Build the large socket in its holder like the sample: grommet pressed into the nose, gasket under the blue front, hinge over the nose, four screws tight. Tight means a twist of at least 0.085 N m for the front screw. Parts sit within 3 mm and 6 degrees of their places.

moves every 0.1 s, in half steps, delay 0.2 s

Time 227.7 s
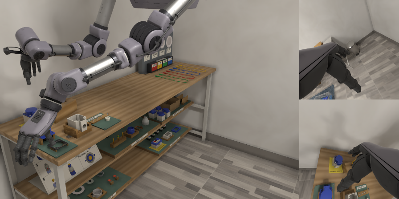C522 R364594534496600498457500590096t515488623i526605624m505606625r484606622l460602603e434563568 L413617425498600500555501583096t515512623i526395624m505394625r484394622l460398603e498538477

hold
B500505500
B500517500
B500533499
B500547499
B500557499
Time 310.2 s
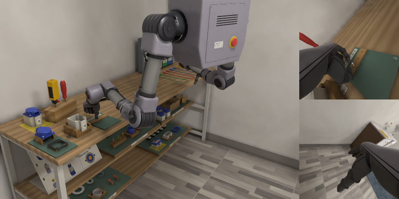C522 R592645673499600505599500514096t515488623i526605624m505606625r484606622l460602603e603614595 L429660569500600507540506409004t516467608i522440610m505457574r489460566l473463559e494617487

hold
L499508512480500498500
L498516522460500497500
L500522528460500497500
L501522516472500500500
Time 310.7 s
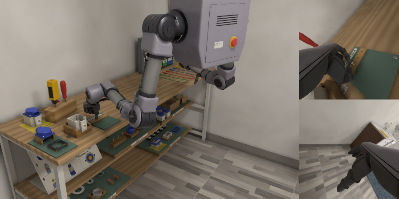C522 R592645672499600505599500514096t515488623i526605624m505606625r484606622l460602603e603614595 L428661569500600498540498408004t516467608i522440610m505457574r489460566l473463559e494618496

L502518502484500501500
hold
hold
hold
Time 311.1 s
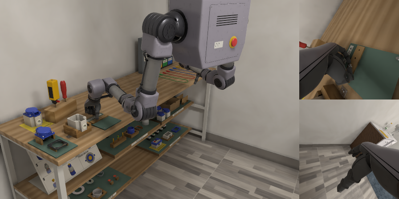C522 R592645673499600505599500514096t515488623i526605624m505606625r484606622l460602603e603614595 L428665572501598481540482410004t516467608i522441609m505457574r489460566l473463559e495617505

Lt500498500i500501500
L502502498t500495500i500504500
hold
Lt500501500i500504501
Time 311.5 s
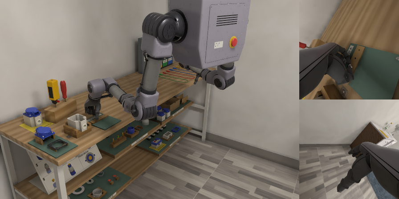C522 R592645673499600505599500514096t515488623i526605624m505606625r484606622l460602603e603614595 L428665572501598481540482410002t515466608i522442609m505457574r489460566l473463559e495617505

Lt500501499i500500501
Lt500499499i500500499m500500499r500500499l500500499
Lt501497499i500500499m500500498r500500498l500499498
Lm500500497
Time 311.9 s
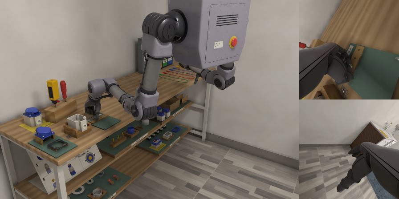C522 R592645673499600505599500514096t515488623i526605624m505606625r484606622l460602603e603614595 L428665572501598481540482410000t515466608i522445609m505457574r489460566l473463559e495617505

Li500501500r500500498
Lm500500498l500500499
hold
L500498500
L498478498
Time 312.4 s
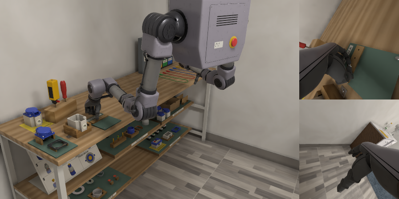C522 R592645673499600505599500514096t515488623i526605624m505606625r484606622l460602603e603614595 L428665572501598481540482410000t516465608i522444609m505457571r489460563l473462557e495617505

L492452493498496500500
L473430482496484502500
L454422466492470505500
L438424451489460507500
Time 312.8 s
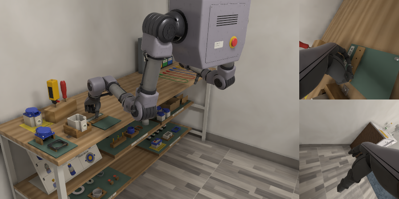C522 R592645673499600505599500514096t515488623i526605624m505606625r484606622l460602603e603614595 L428659571501598480542481411000t516464608i522444609m505457570r489460563l473462557e493617504

L430432443489454511500
L424446438491452513500
L421456436493450517500
L415468429492448519500
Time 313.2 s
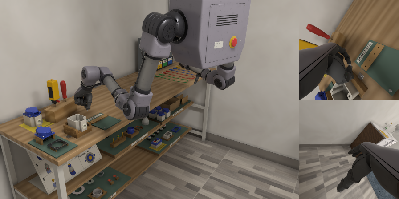C522 R592645673499600505599500514096t515488623i526605624m505606625r484606622l460602603e603614595 L415644561502597474567480428000t516464608i522444609m505457570r489460563l473462557e483615501

L415478429494448524500
L415494429498448528500
L417510430500450530500
L419528430502454532500
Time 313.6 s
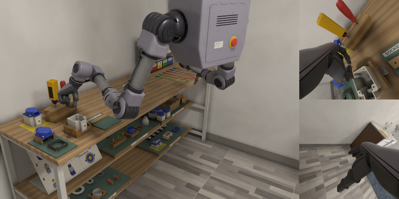C522 R592645673499600505599500514096t515488623i526605624m505606625r484606622l460602603e603614595 L397638546498596471590489458000t516464608i522444609m505457570r489460563l473462557e475611495

L423540434502460532500
L440554447502470526500
L459562463502480520500
L479558480501490512500
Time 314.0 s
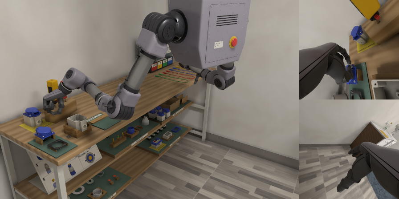C522 R592645673499600505599500514096t515488623i526605624m505606625r484606622l460602603e603614595 L381643533487594470599510488000t516464608i522444609m505457570r489460563l473462557e472610490

L495548490
L500528498
L500512500500500500500
L500502500
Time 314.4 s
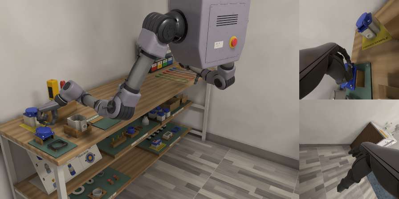C522 R592645673499600505599500514096t515488623i526605624m505606625r484606622l460602603e603614595 L377653529483594470598517495000t516464608i522444609m505457570r489460563l473462557e473610491

hold
hold
hold
hold
